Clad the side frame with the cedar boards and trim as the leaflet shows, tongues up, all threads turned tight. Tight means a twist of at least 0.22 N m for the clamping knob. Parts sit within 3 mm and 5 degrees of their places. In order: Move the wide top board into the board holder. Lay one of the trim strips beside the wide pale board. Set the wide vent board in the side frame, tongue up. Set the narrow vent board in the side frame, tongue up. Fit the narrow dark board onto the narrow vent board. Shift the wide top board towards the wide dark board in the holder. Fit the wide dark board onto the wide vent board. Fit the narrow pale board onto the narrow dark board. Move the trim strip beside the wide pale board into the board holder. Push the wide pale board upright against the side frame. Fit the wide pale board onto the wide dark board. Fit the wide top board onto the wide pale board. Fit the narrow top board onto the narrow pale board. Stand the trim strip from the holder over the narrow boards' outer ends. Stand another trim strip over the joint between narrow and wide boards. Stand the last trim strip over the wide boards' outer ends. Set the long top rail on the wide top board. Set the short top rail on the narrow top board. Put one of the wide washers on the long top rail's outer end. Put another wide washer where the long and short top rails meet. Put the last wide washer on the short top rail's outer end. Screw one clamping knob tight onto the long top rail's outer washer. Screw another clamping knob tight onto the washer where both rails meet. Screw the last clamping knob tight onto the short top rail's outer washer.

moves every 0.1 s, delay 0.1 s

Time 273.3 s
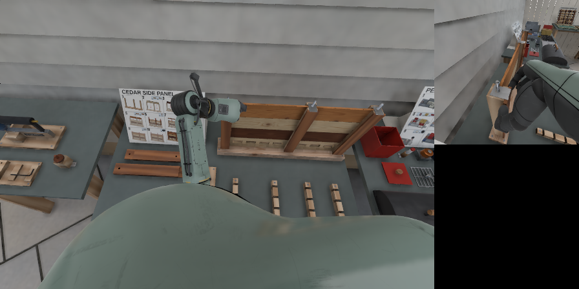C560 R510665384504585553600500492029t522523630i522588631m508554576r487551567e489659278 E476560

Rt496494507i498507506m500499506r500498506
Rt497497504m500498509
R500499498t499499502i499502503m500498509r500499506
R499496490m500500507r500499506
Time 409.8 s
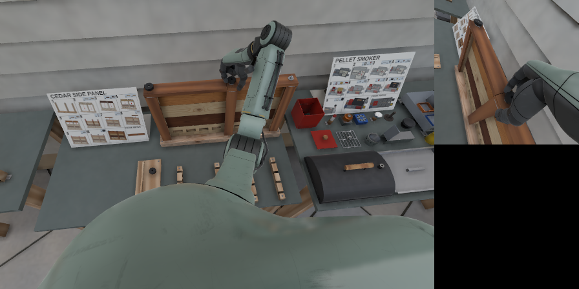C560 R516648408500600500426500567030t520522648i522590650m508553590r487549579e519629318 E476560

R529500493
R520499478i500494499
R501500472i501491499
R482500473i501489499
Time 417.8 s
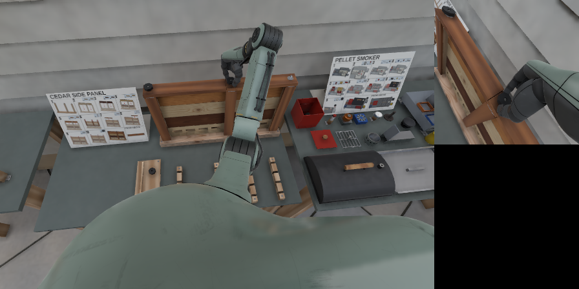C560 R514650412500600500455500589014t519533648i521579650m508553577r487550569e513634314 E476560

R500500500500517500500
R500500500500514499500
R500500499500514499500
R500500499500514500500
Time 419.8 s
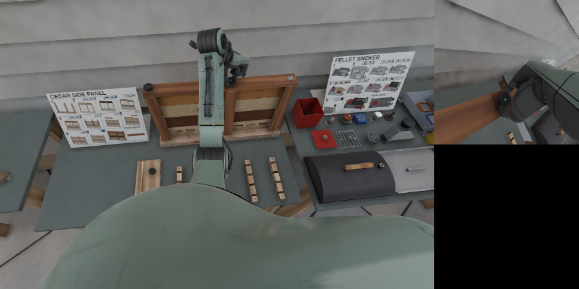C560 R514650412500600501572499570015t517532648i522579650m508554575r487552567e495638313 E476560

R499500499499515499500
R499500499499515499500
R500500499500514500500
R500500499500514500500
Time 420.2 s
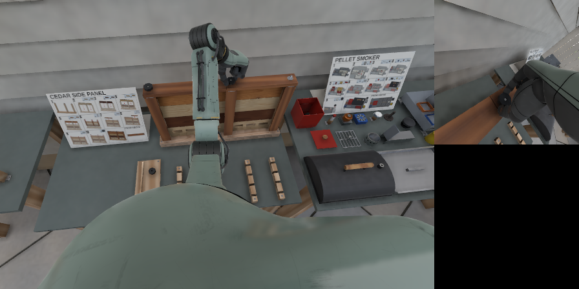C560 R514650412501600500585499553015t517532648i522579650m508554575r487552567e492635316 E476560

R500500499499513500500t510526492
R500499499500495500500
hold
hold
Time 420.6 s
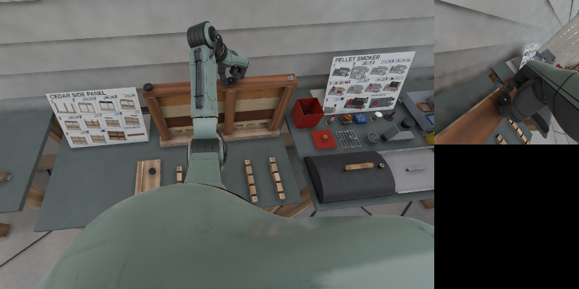C560 R514650411501600501587499550015t519532648i522579650m508554575r487552567e492634317 E476560

hold
Rt509526492i502475492
R500499500500503500500
R500498499499508501500
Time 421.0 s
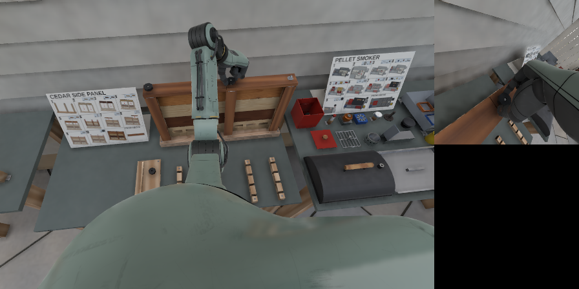C560 R514650412501600501586499550016t519532648i521579650m508554575r487552567e492635317 E476560

R500498499499511501500
R500498499499512500500
R499498498500510500500
R499498498500506500500
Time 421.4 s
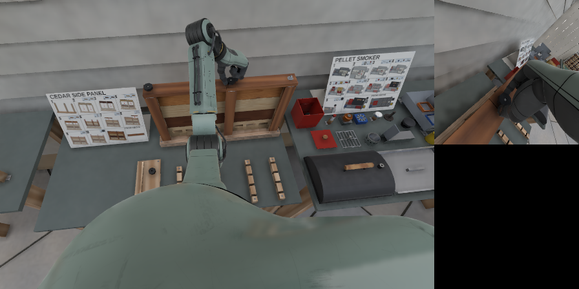C560 R514650411500600500593500538016t518532648i520579650m508554575r487552567e491632319 E476560

hold
R500498498
hold
R500499499500500500500t512526492i504475492
hold
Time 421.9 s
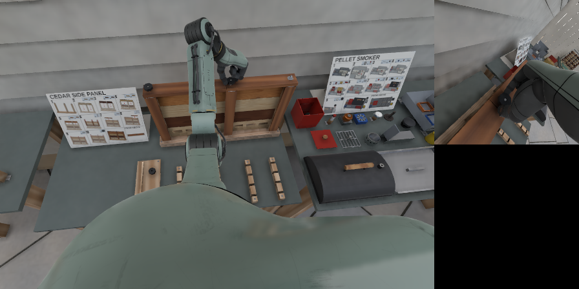C560 R514650411500600500593500536016t518532648i520579650m508554575r487552567e490631319 E476560

hold
hold
Rt510525492i503476492
Rt505512497i501488497
R500498499500503501500t501500500i500500501
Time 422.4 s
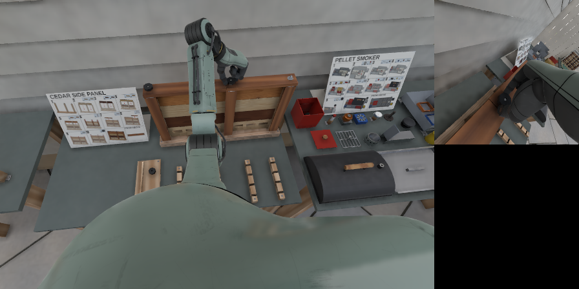C560 R514650412500600500593500537016t519532648i521579650m508554575r487552567e490632319 E476560

Rt500499500i500501500
R500498498
Rt501500500i500500499
Rt501499500i500500499
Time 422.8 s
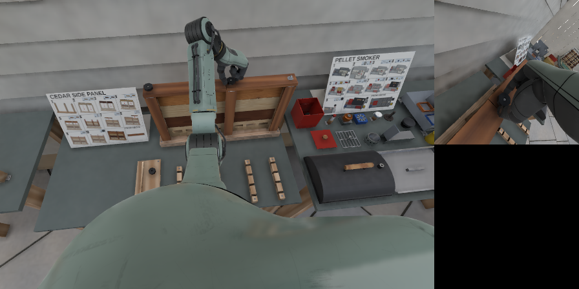C560 R514649411499600500594500535019t518530648i521582651m508554575r487552567e491631320 E476560

Rt500495500i499504499m500500501r500499501
Rt501496500m500499506r500498506
Rt501498500m500498509r500497508
Rt501501500i499500500m500498509r500497508
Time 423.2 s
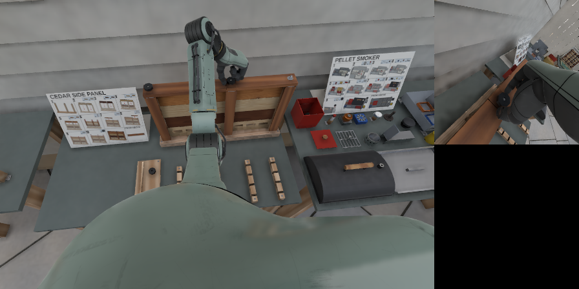C560 R514649411499600500594501535024t519526649i520586650m508553579r487550571e491631320 E476560

Ri500499500m500500507r500499506
R500499500m500500503r500500504
Rm500500503
Rr500500502
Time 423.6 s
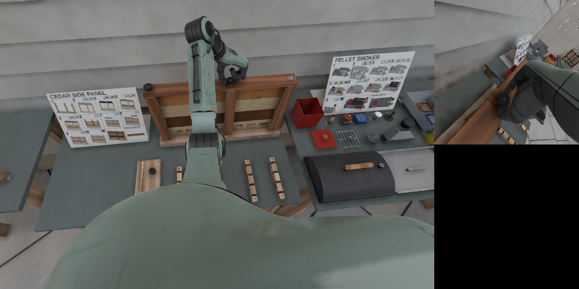C560 R514649411499600500594501535022t519527649i520586650m508552588r487548579e491631320 E476560

Rm500500502
hold
Rt500499500i500501500
R500492500t500498500
R500480500
R496472497501497499500i499501500
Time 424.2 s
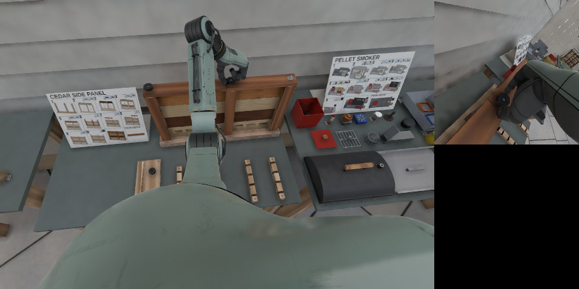C560 R514646411499600500594501535024t519526649i520586650m508552589r487548580e490629321 E476560

R490472493502493497500
R480484485504487496500
R471502477506482496500
R467516471505481497500
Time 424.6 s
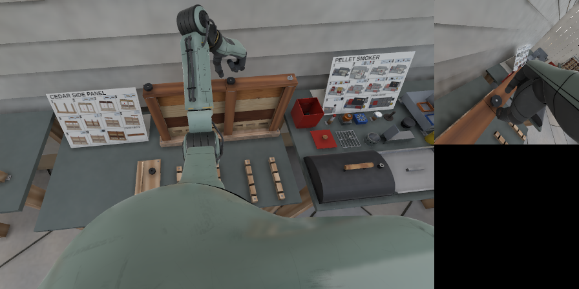C560 R509637408503600504589496545025t519526649i519587650m508552589r487548580e488632319 E476560

R465519468503481498500
R465520466501483499500
R466521466499485501500
R466524469497486501500
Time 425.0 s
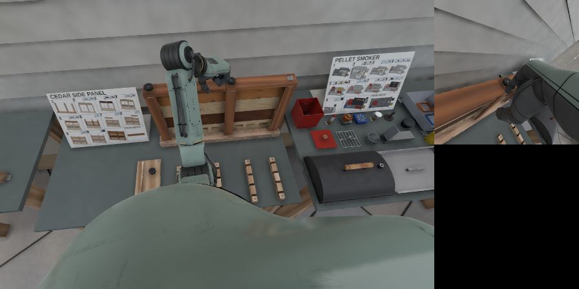C560 R495645395505599511573489567025t519525649i519587650m508552589r487548580e484647301 E476560

R465527473496486501500
R465532478497486501500
R467536482498486501500
R468538485499486501500
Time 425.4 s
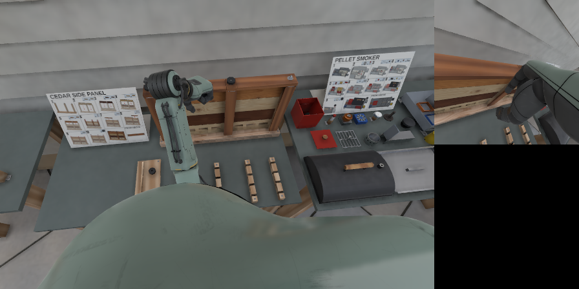C560 R478658382502600508555493583025t519525649i519587650m508552589r487548580e483657283 E476560

R468538487499485501500
R468538487499485501500
R468538486499485500500
R467538484499485500500
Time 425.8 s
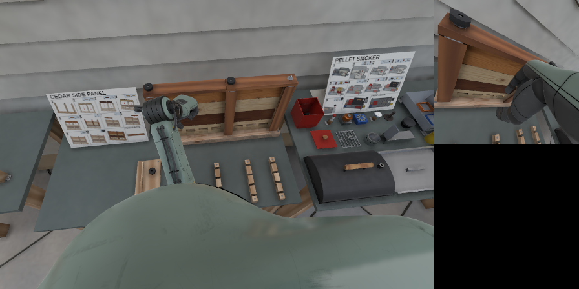C560 R465673377500600506538494592025t519525649i519587650m508552589r487548580e483660273 E476560

R467536484499485501500
R467536484498486501500
R467537484498486500500
R467538485499485500500
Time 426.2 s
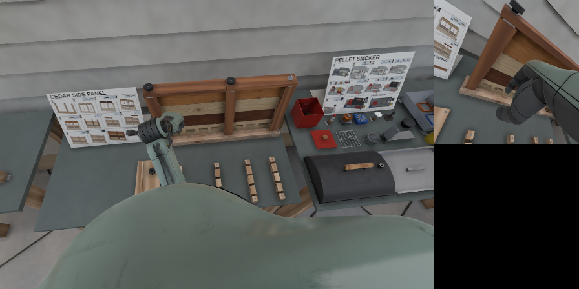C560 R450689370499600504516496599025t519525649i519587650m508552589r487548580e485663264 E476560

R467537485499485501500
R468538485499486500500
R467537485499486500500
R467537486499485500500
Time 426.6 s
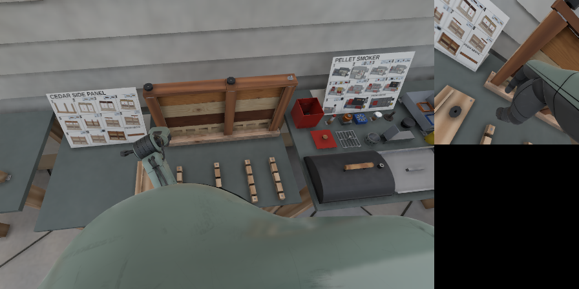C560 R434708362500600501491499600025t519525649i519587650m508552589r487548580e485664258 E476560

R467537486499485501500
R470539487499487501500
R476543489500489500500
R484540493500493500500
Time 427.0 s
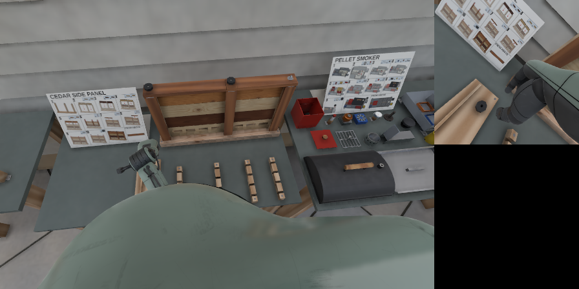C560 R420725356500600500471500596025t519525649i519587650m508552589r487548580e483663259 E476560

R492532497500497501500
R498520500500499501500
R500508500
hold
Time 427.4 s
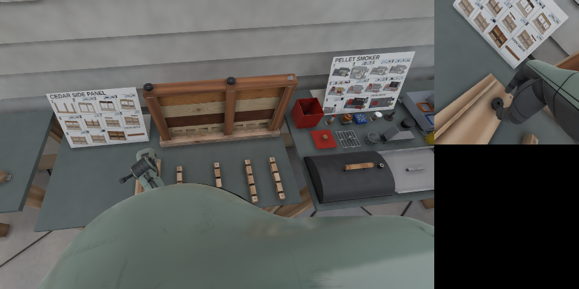C560 R417737354500600499466501594025t519525649i519587650m508552589r487548580e482663260 E476560

hold
hold
R501510500500499500500
R501519500500498500500
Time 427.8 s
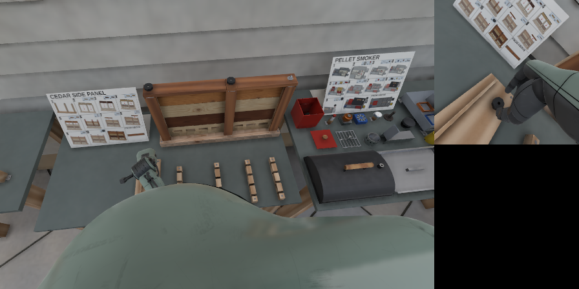C560 R417739354500600500465500594025t519525649i519587650m508552589r487548580e482663260 E476560

R501520500
R500516501
R500509500
hold
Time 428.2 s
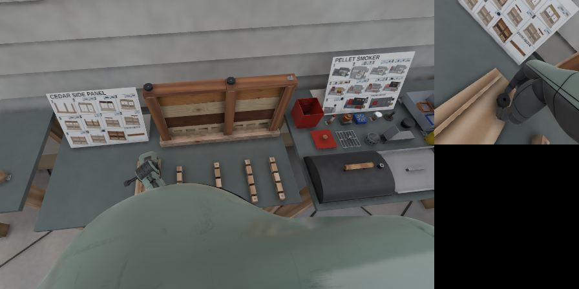C560 R417746354500600499464501593025t519525649i519587650m508552589r487548580e481663262 E476560

hold
R500500500
Rt500502500i500499500
Rt500505500i500495500
R500500500500500501500
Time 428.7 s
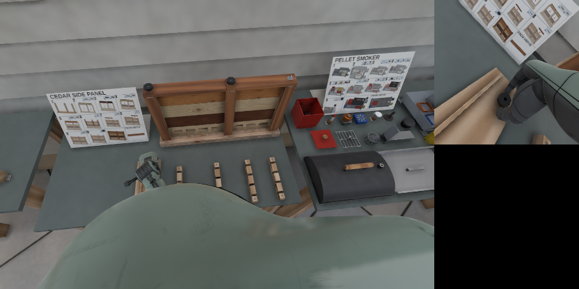C560 R417746354500600500464500593025t519526649i519587650m508552589r487548580e481662262 E476560

Rt500504500i501495500
R500500500500500500500t500503500i501495500
Rt500503500i501495500
Rt500499500i500499500
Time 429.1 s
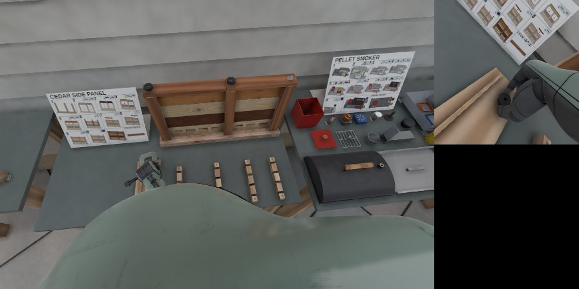C560 R417746354499600500464500593017t520531649i520582650m508552589r487548580e481663262 E476560

Rt500504499i500496499m500500499r500500499
Rt501510498i501491498m500500496r500500496
Rt501513497i501489497
Rm500500496r500500496
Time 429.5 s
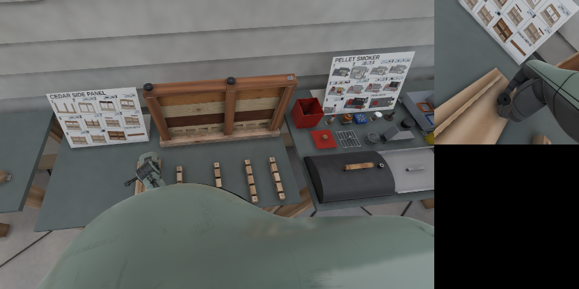C560 R417746354500600500464500593015t520532648i520580650m508552586r487548577e481663262 E476560

Rt501513497i502488497m500500496r500500497
Rm500500496r500500497
R500497500m500500496r500500497
R501486500m500500496r500501497
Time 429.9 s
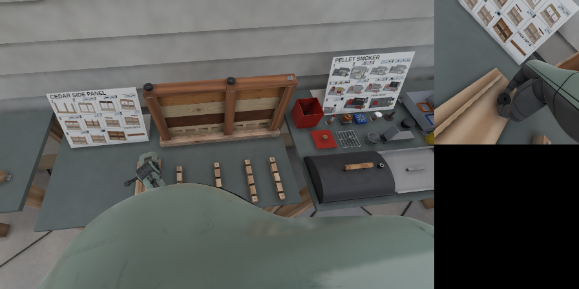C560 R417745354500600500464500593014t520532648i521580650m508552581r487548573e481663262 E476560

R504474501
R513463504500499499500m500500497r500501497
R524458507
R535461510500499500500m500501498r500501498
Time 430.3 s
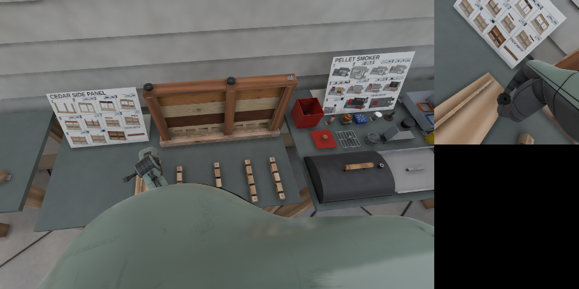C560 R421733356500600500463500593014t520532648i521580650m508552578r487549570e484663259 E476560

R541466512
R544469513499499500500m500502499r500502499
R545470514
R546471513500499499500
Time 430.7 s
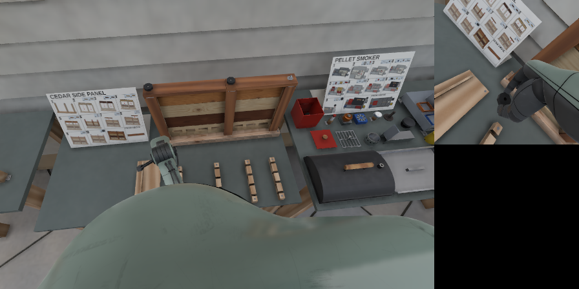C560 R441716361499600500462500593015t520532648i521580650m508554576r487551568e489664255 E476560

R545470513500498499500
R544468513
R544468514500499499500
R544469514
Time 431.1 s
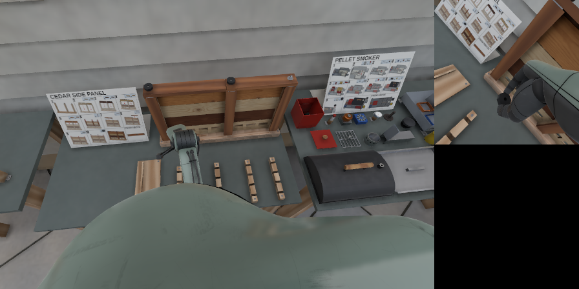C560 R461702367500600500460499592015t520532648i521580650m508554576r487552568e492664258 E476560

R544468514499499499500
R544468514
R545469514500499500500
R545469513500499500500
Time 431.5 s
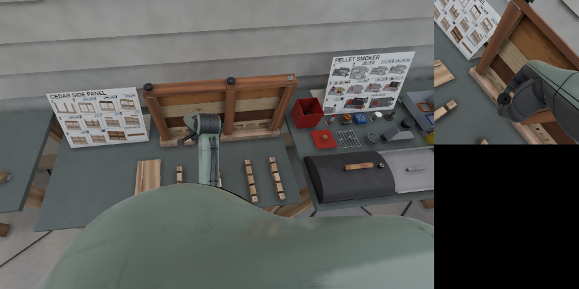C560 R478690372500600500459500591015t520532648i521580650m508554576r487552568e494663264 E476560

R545469513500499499500
R544469514499499499500
R544470514499499499500
R544469514500499500500
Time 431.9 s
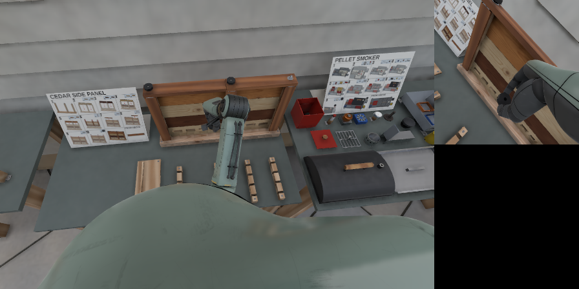C560 R497676377500600500457500590015t520532648i521580650m508554576r487552568e499660276 E476560

R543469514500499500500
R543469514500499499500
R543469515500499499500
R543470517500499500500
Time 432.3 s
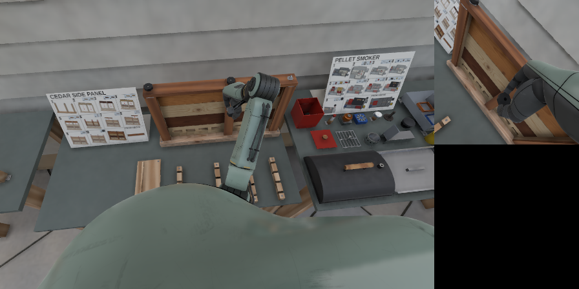C560 R519661384500600500455500589015t520532648i521580650m508554576r487552568e512651292 E476560

R543471519500499500500
R544473521500498499500
R543474522
R542475524500499500500
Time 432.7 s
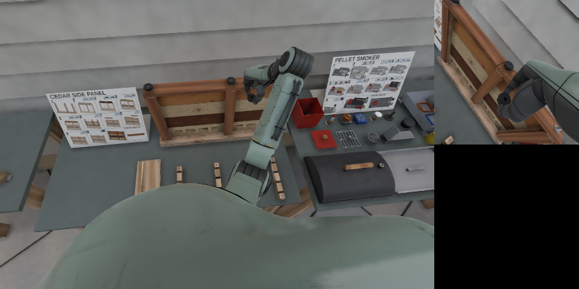C560 R538649393500600500453500588015t520532648i521580650m508554576r487552568e525639305 E476560

R542475526500499500500
R542475527500499499500
R541476527t502512497i501488497
R537478525501499499500
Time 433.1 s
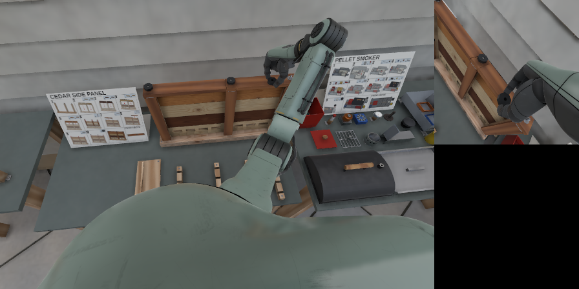C560 R555640403500600499451501587015t520532648i521580650m508554576r487552568e534626313 E476560

R534481524
R530487521
R525495518
R521501517501499499500
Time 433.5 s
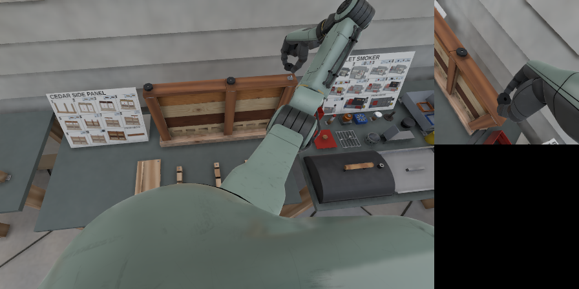C560 R569633413500600499450501587015t520533648i520580650m508554576r487552568e544607322 E476560

R517507514
R511516509
R505520504
hold
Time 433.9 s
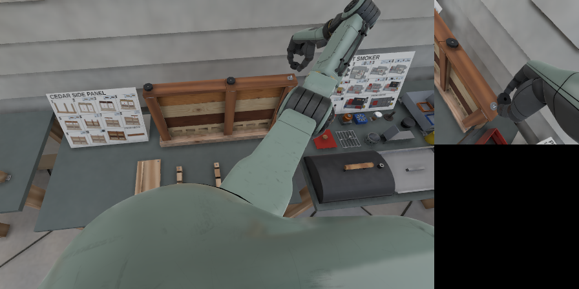C560 R576638418500600499450501586015t520533648i520580650m508554576r487552568e548595324 E476560

R499504500
hold
R499500500500500500500
hold
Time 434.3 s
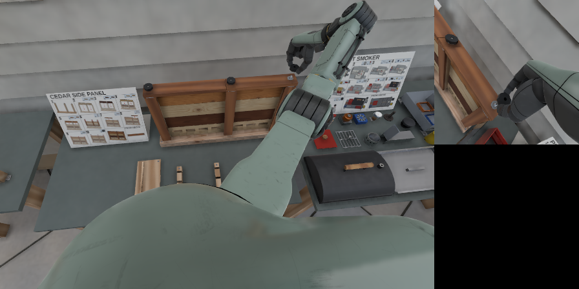C560 R576639418501600500450500586015t520533648i520580650m508554576r487552568e548596324 E476560

hold
R500507500
R500514500
R500516500
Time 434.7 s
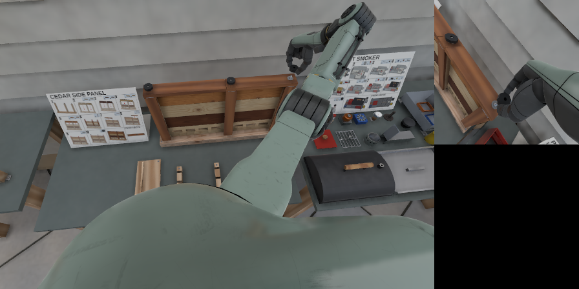C560 R576642418500600500450500586015t520533648i520580650m508554576r487552568e548597324 E476560

R500513501
R500509500
R500506500
hold
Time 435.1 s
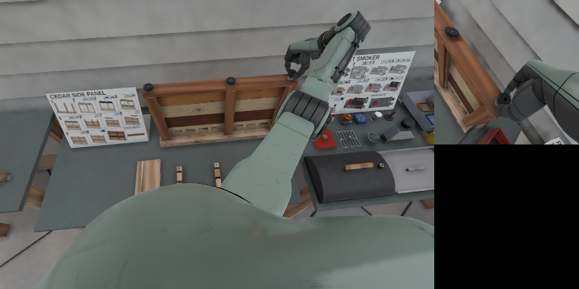C560 R576646418500600500450500586015t520532648i520579650m508554576r487552568e548597324 E476560

hold
hold
R500501500
R500503500
